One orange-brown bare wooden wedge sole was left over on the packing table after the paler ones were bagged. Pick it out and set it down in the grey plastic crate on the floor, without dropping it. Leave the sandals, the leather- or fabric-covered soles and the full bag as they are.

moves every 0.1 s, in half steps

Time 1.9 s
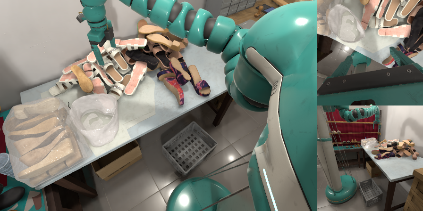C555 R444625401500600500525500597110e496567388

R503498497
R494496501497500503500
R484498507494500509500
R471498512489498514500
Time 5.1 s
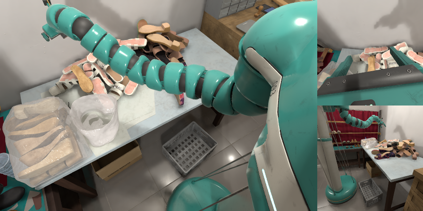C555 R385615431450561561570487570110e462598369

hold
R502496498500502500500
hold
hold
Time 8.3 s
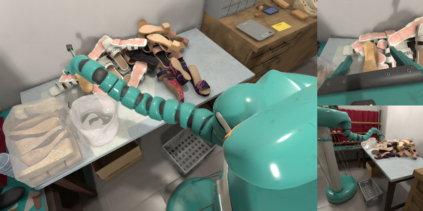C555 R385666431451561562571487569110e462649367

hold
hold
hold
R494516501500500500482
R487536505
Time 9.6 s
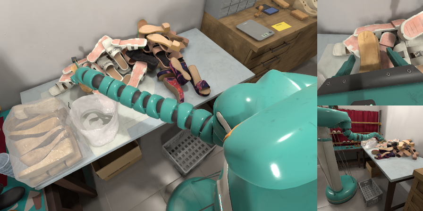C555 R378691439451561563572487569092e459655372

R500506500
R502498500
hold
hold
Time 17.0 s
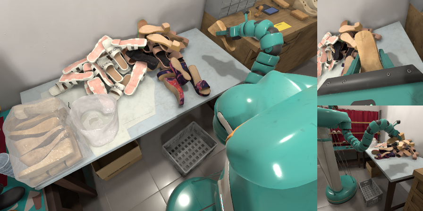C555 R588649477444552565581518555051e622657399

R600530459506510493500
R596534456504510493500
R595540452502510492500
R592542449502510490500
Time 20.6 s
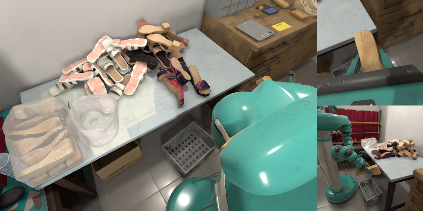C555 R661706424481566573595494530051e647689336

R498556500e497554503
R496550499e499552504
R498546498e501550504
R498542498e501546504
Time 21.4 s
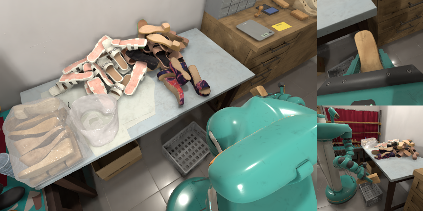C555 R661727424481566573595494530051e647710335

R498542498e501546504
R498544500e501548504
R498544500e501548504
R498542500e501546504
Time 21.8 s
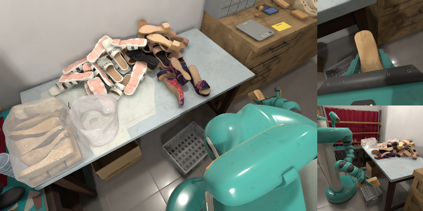C555 R661737424481566573595494530051e647720336

R498542498e501546504
R498542498e501546504
R498542500e501546504
R498542500e501546504
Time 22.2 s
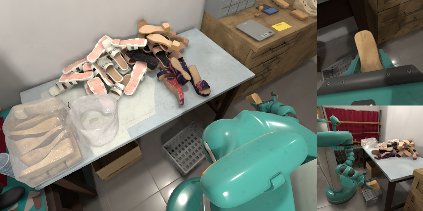C555 R661747424481566573595494530051e647729336

R498544498e500546502
R498544498e500546502
R498542500e501546504
R498542500e501548504
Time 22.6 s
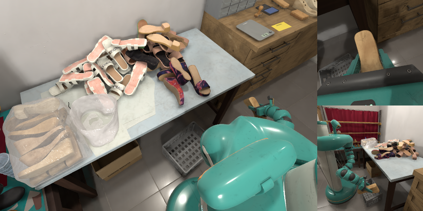C555 R661757424481566573595494530051e647739336

R498544498e501548504
R498546498e500548502
R498542500e501546504
R498536500e503542505
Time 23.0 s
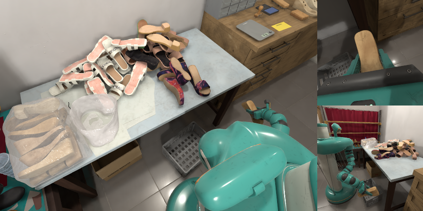C555 R661767424481566573595494530051e647749336

R498530500e503536507
R498522500e503526505
R498514498e503520503
hold
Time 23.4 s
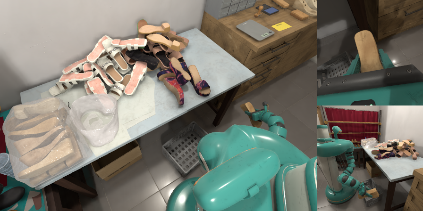C555 R661772424481566573595494530051e647755336

hold
hold
hold
R481510504498494500500
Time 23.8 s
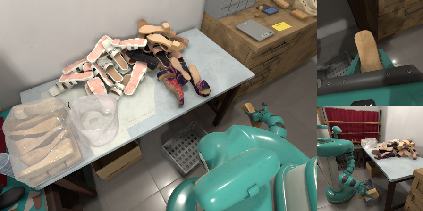C555 R661773424481566573595494530051e647756336

R461524508498488502500
R447542508497482503500
R438556502495476503500
R426566499493472505500
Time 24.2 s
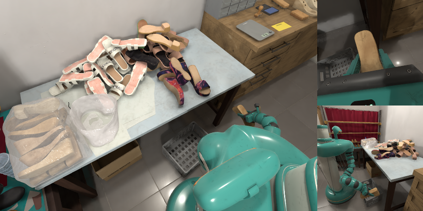C555 R649783426469568567590497544051e645761338

R418572498492470506500
R417576497492470506500
R415576497495470505500e473544518
R415574495495472505500e472538514
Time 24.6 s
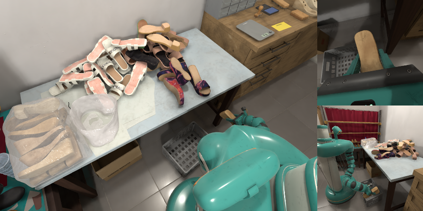C555 R631800426452568555578503563051e639772343

R418572491495472505500e469538520
R416572491495470505500
R416572491495472505500
R416570489495472505500
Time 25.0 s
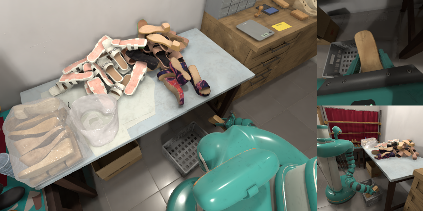C555 R613816425439568541563509577051e633781347

R417572485495472505500
R415572485497472505500e462534522
R418570483497474503500e463528520
R420568482498474502500e460534522
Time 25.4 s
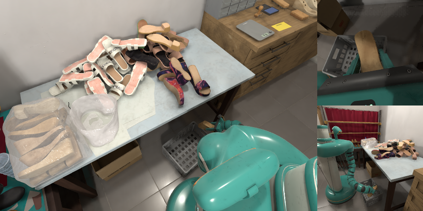C555 R595832422430566526545513588051e625788352

R419570479497472503500
R419572477497472503500
R421574476500474502500
R426574473502476500500
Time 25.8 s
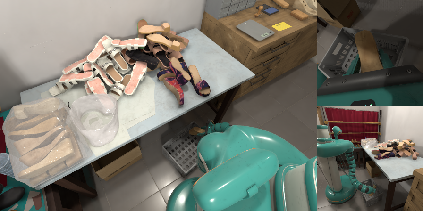C555 R577848417424564511526515595051e615797357

R429576471502476498500
R433578470504476499500
R437580469506478499500
R442584468509480496500
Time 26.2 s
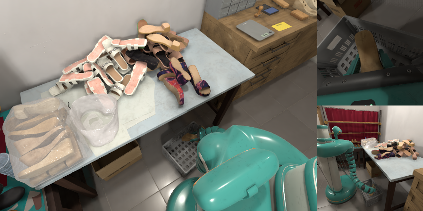C555 R563866411423564499509511599051e604806360

R450588466510482494500
R463584467512486494500
R472578471512488494500
R483570478510494494500
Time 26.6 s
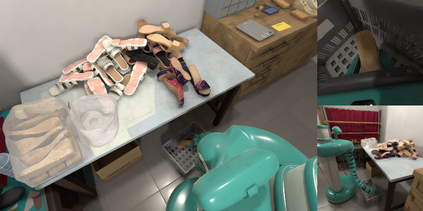C555 R555884405426567496498504600051e596813360

R488558481508496494500
R494544488
R497532493503500497500
R501516496
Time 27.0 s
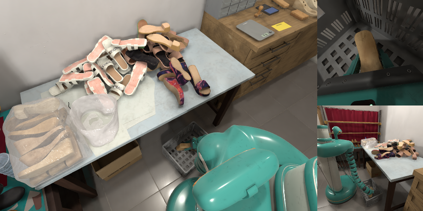C555 R553893402427569498497501600051e592816360

hold
hold
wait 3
R502498502
hold
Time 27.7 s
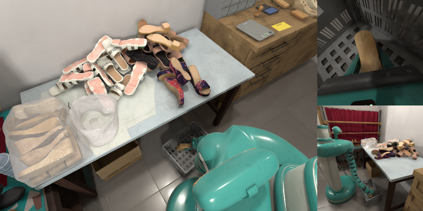C555 R554893403428569498498501600051e592816360

R502498502
hold
hold
hold
R500502500
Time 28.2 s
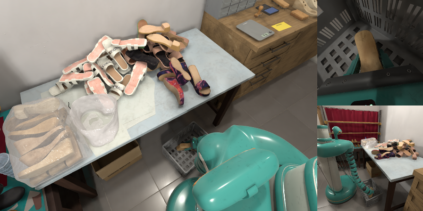C555 R554893403428569498498501600051e592816360

R500506500
R500508500
R500508500
R500506500
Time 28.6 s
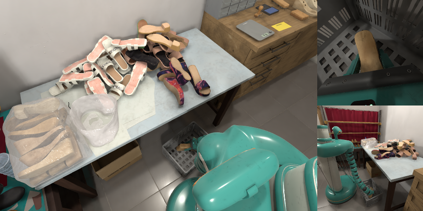C555 R554895403428569498498501600051e592816362

R500506502
R500506502
R500508500
R500508498
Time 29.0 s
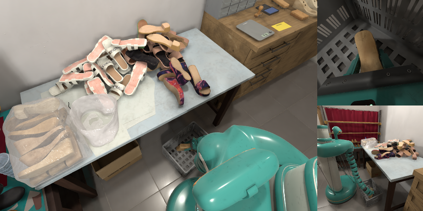C555 R554896403428569498498501600051e591816364

R500498498
hold
hold
hold
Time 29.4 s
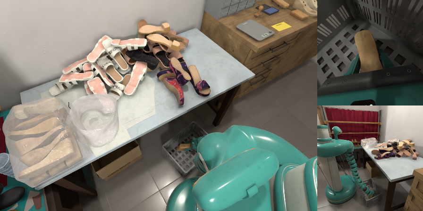C555 R554896403428569498498501600051e591816363

hold
hold
R500498500500500500536
hold
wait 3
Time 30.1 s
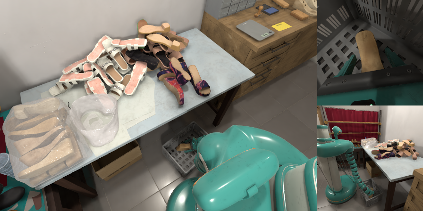C555 R554896403428569498498501600087e591816363

hold
R502490498
R506476499
R512456501500498502523
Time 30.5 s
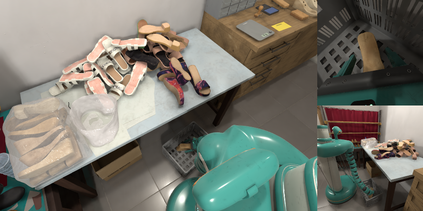C555 R555893403428569497497501600087e592816361

R519434504497498503500
R521414505496496507500
R516398510495494511500
R509390516495494513500
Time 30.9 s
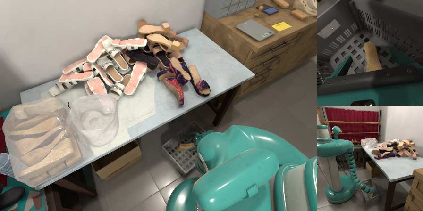C555 R559874405425566494494503600110e599811358

R501388523495496513500
R497398522497498512500
R496416516500498508500e524468512
R497444512501500506500e520472511
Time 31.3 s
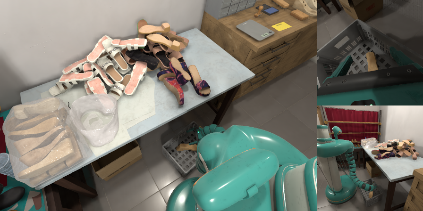C555 R558855409421561492493503600110e604804360

R499474506
R500492502
hold
hold
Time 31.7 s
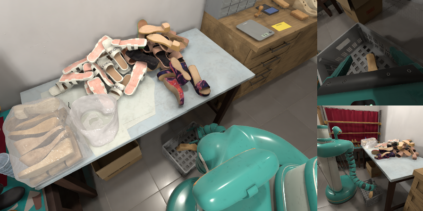C555 R558853409420560492493504600110e605802361

hold
hold
hold
hold
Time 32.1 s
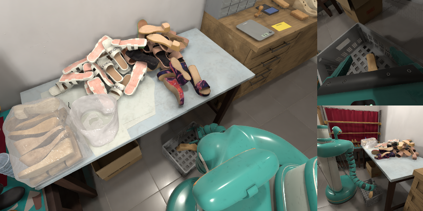C555 R558853409420560492493504600110e605802361

hold
hold
hold
hold
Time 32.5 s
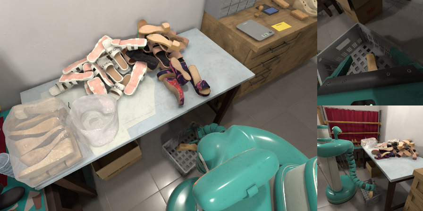C555 R558853409420560492493504600110e605802361

done
